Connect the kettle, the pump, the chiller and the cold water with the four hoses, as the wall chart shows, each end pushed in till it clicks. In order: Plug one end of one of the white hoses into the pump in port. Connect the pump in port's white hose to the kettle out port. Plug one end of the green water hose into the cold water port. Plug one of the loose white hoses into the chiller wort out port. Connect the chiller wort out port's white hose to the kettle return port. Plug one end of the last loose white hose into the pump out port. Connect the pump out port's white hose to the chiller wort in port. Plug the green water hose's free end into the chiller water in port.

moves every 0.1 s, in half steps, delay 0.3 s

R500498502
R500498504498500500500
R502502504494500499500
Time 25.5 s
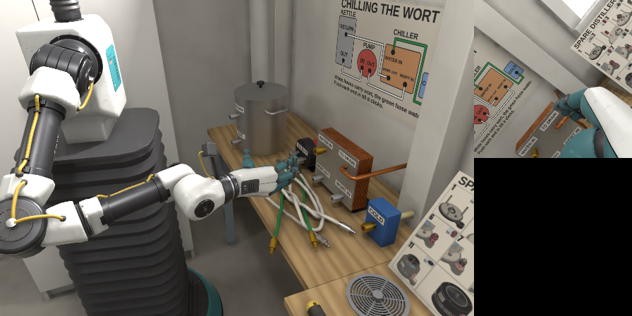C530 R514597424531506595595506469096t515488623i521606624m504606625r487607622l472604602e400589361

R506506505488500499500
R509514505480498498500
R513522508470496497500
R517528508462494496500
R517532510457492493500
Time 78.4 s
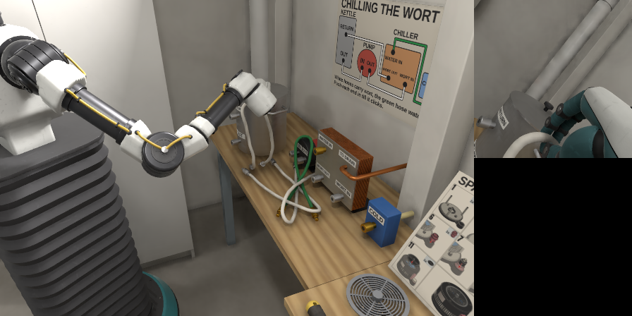C530 R509602519500578563498437578000t517541623i524557625m507556626r490543555l478543550e449590420

R520554440487504495500
R522556441485504494500
R520556444485506494500
R518554448485506494500
R517554450484506496500
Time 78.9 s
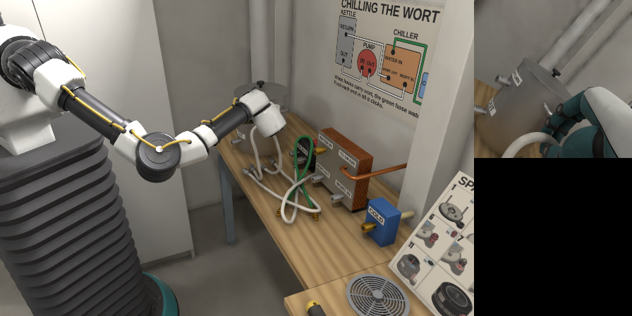C530 R516618502505584553499447584000t517541623i524557625m507556626r490543555l478542551e449587413

R517552452484506496500
R516550454485508494500
R514550458485508494500
R514548459485506494500
R515550460487506495500
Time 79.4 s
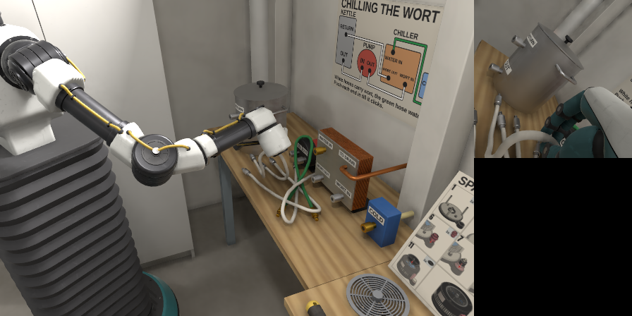C530 R521633488511590541501458591001t517541623i524557625m507556626r490543555l478542551e447587410

R514548462487508495500
R512544466486508497500t500516494i498490497m499489495
R509534471489506496500t500517493i498489496m499488494r500500501
R504520484492504498500t499509496i499496498m499495496r500499502l500499501
Rt498492500i500508499m500508498r500498506l501499503
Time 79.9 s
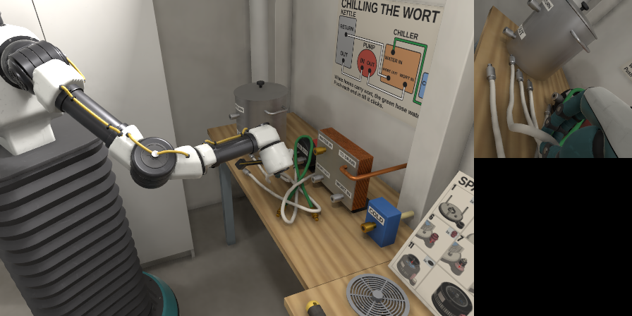C530 R526647476518594529506470595001t517541623i524557625m507557626r490543555l478542551e446590412

R497496501498500499500t498480501i500516500m500516499r500497506l501498507
Rt498478502i500517501m500516500r500499507l500499505
Rt499484501m500511501
Rt500494500m500503500r500501503l500500502
Ri500501500r500500502
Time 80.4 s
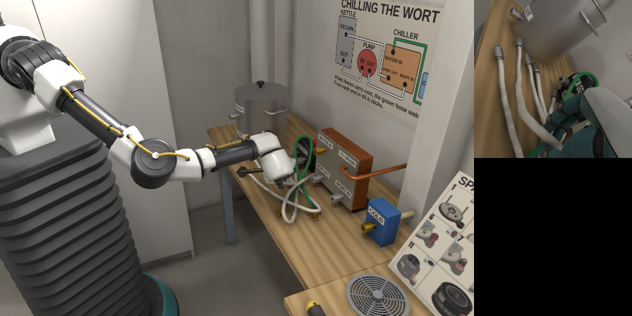C530 R527651473519595524507474596031t515524624i524571625m507571625r490540562l479540556e446590412

Rt500501500
Rl500500501
R497492498
R494470494
R490444490500502500500l501499501
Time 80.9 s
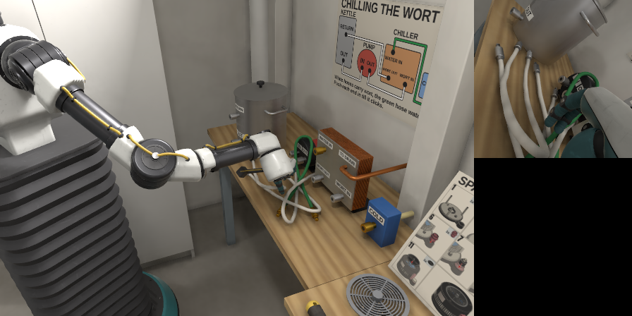C530 R527651473519595524507474596041t515519625i524575626m507574625r490540566l478540559e446590412

R485426494500506500500
R482418504500508500500
R482414515500512500500
R483414522500514500500
R485424523500514500500
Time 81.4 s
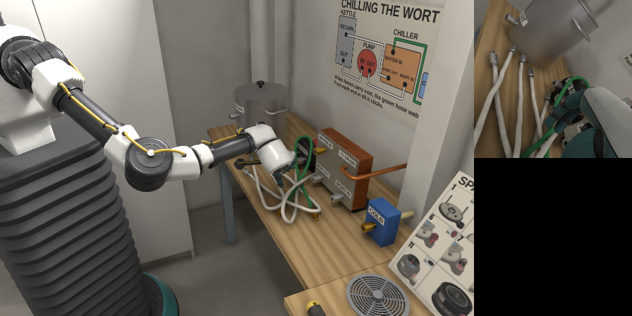C530 R526640472520595523510474596040t515519625i524575626m507574625r490540566l479539560e446582400

R488442521500512500500
R493466512
R497486505
hold
hold
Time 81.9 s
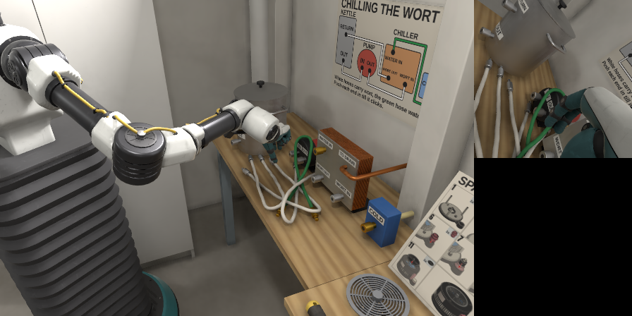C530 R522622476523595521521475595040t515519625i524575626m507574625r490540566l479539560e447571392

hold
B506500503
B515500508
R500500504500500500500 B526499512
R504502509 B535499517
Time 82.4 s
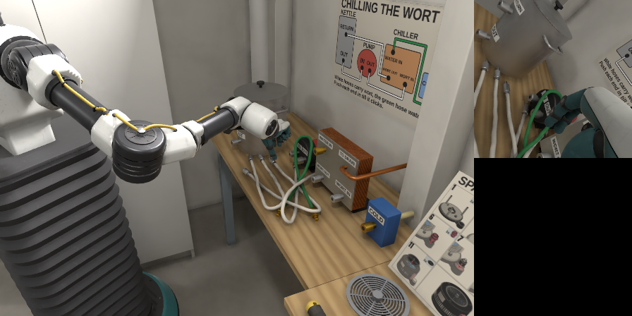C530 R522621477523595521520474594040t515519625i524575626m507574625r490540566l479539560e448571393

B541499520
B544500522
B545500522
B541500520
B535499517
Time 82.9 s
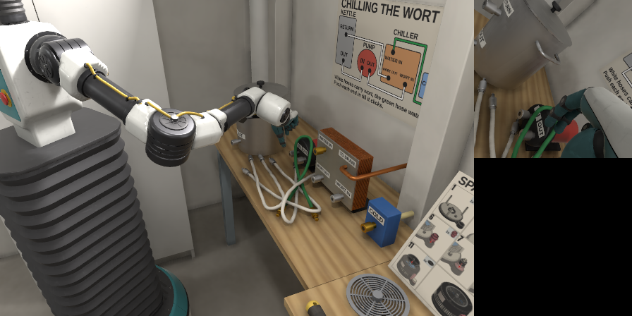C530 R534621503521595523515474595040t515519625i524575626m507574625r490540566l479539560e464571414

B527499513
B516500508
hold
hold
hold
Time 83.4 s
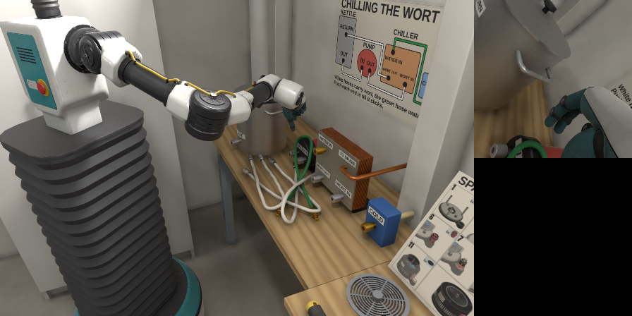C530 R543622526520595523509475596040t515519625i524575626m507574625r490540566l479539560e478569432

hold
hold
hold
hold
hold
